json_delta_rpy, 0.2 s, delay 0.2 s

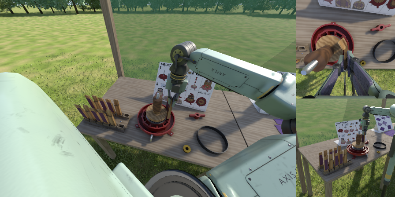R 582 181 979, 0 0 -100, 42 -91 0, 7. Base. Camera 220 51 1352, 56 45 -69, 62 -78 0

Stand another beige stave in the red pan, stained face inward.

{"arm": {"position": {"x": -0.3, "y": 0.3, "z": -7.1}, "grip": 0.00}}
